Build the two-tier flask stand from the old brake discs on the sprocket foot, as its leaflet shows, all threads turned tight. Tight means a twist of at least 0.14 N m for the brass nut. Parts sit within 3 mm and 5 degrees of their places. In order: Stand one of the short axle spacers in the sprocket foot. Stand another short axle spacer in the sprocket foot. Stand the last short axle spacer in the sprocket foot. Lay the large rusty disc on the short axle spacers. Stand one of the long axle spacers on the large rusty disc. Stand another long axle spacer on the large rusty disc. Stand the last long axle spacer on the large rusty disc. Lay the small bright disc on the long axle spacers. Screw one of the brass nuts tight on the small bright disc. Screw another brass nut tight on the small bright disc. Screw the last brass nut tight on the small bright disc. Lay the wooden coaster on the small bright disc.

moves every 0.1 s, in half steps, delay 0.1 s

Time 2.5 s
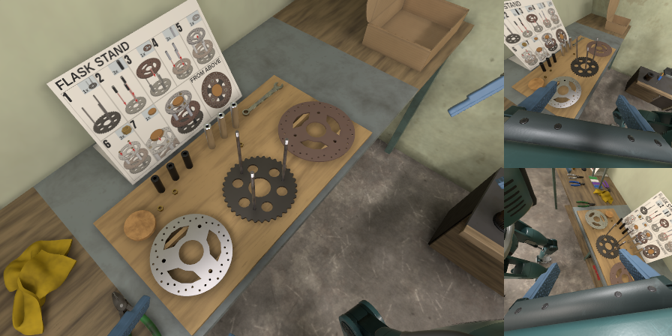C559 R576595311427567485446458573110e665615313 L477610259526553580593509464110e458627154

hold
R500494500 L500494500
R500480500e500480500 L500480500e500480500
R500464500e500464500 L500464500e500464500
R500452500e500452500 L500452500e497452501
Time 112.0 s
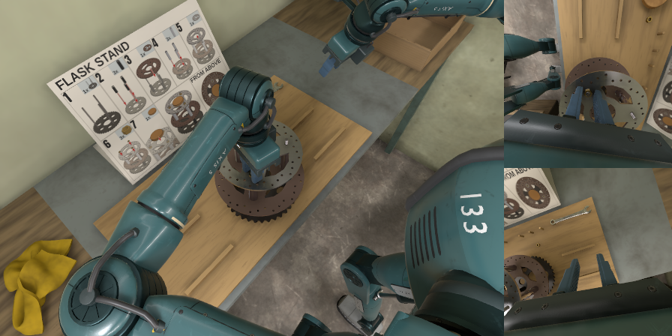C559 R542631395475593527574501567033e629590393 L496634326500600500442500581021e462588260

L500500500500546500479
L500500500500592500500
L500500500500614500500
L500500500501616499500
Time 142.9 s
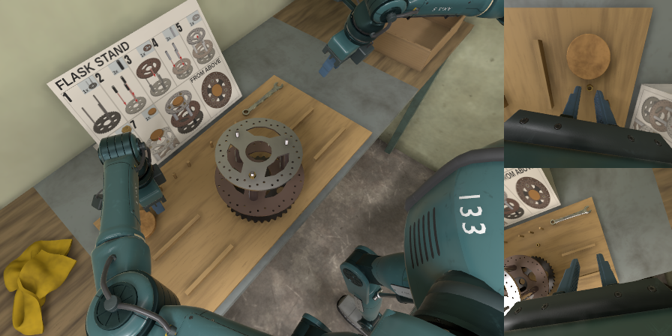C559 R542631395475593527574501567033e629590393 L438668327500600500442500581026e464600258

L500518503500498500500
L498534507500496500500
L500538506
L500526503
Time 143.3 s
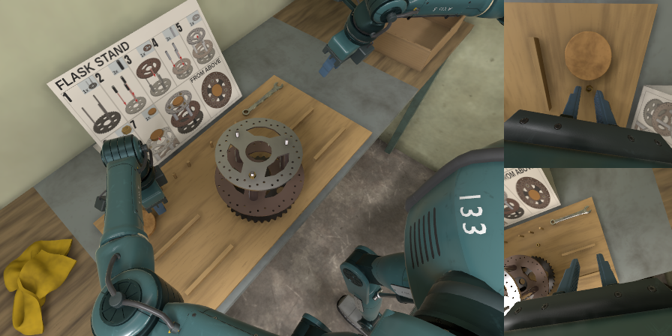C559 R542631395475593527574501567033e629590393 L438673328500600500440500580026e465603261

L500514500
hold
hold
L501500501
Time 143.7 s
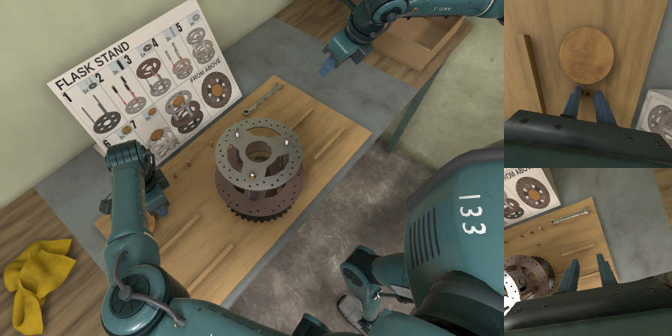C559 R542631395475593527574501567033e629590393 L438675328500600500440500580026e466603261

L500500500500500500474
hold
hold
hold
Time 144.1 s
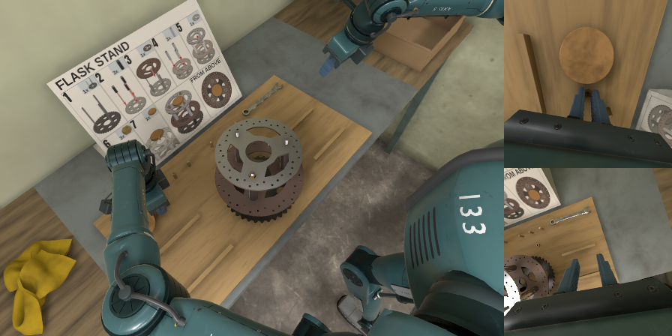C559 R542631395475593527574501567033e629590393 L438675328500600500440500580012e466603261

L501496501
L504472502500502500500
L513446505500504500500
L531424507500508500500
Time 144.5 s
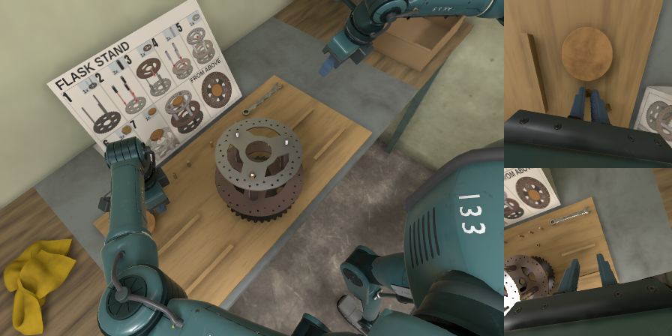C559 R542631395475593527574501567033e629590393 L439670329500600500441500581012e464601260

L552414512500514500500
L559408514500516500500
L563408516499518499500
L566412516499518499500
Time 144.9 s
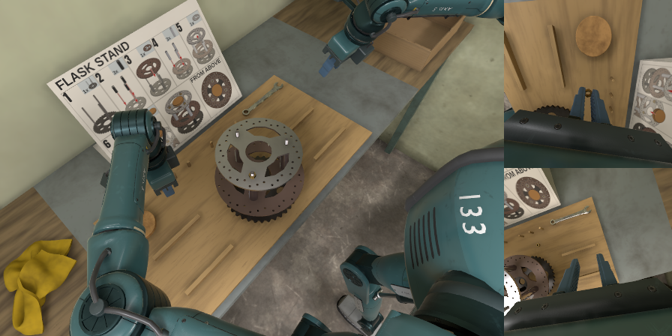C559 R542631395475593527574501567033e629590393 L450651331500600500451500587012e462593257

L571416519499518499500
L577422519500518500500
L583428520500518500500
L590438521500516500500
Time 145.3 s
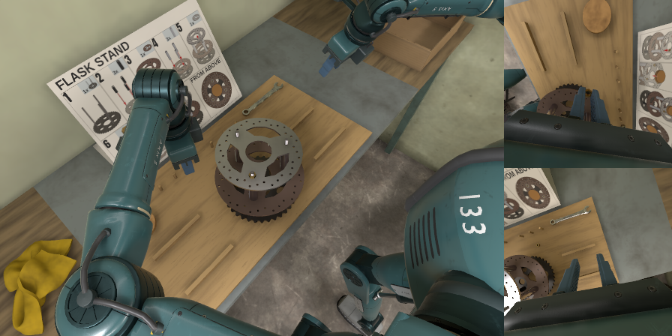C559 R542631395475593527574501567033e629590393 L466635335499600500462499593012e462586261

L595446524499516499500
L598452525499518499500
L601456525499518499500
L601464525501518499500
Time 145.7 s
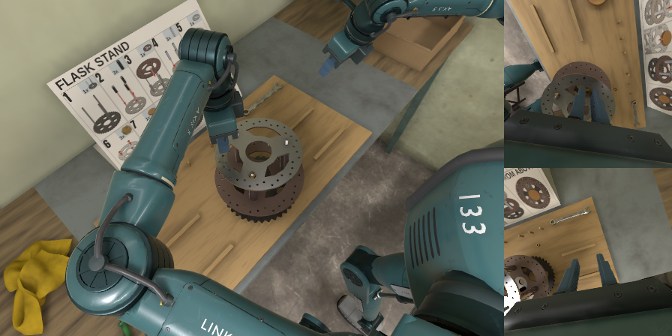C559 R542631395475593527574501567033e629590393 L487624340499600500474500597012e466581270

L604478525501518499500
L599506523500516500500
L590532521500514500500
L569542516
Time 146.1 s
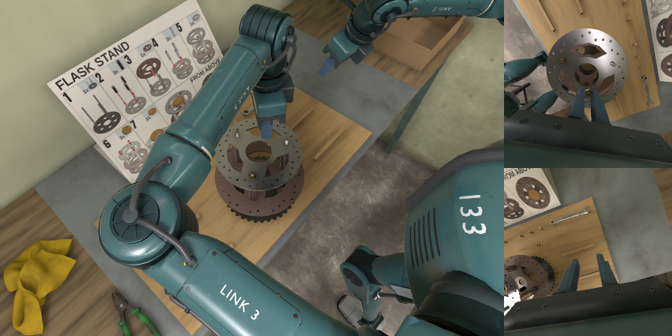C559 R542631395475593527574501567033e629590393 L507625345499600500486500599012e473581280

L548532511
L527518506
hold
hold
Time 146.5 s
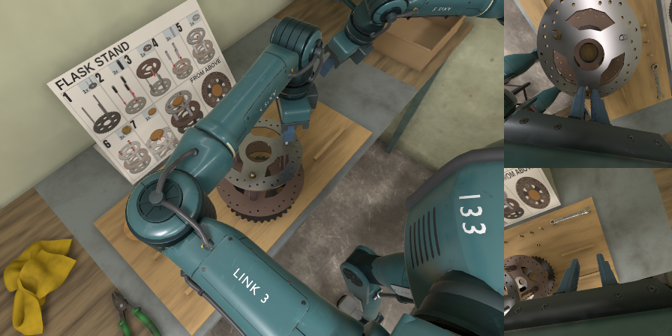C559 R542631395475593527574501567033e629590393 L514629346500600500487500599012e475584283

hold
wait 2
L500504500
L501508499
L501510499
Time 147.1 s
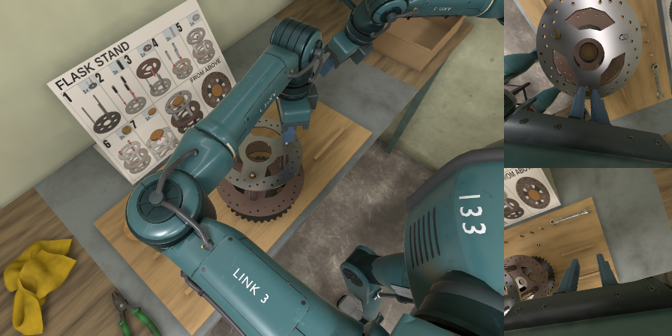C559 R542631395475593527574501567033e629590393 L514630346500600500487500599012e475584283

L500510500
L501510501
L501510501
L501510499
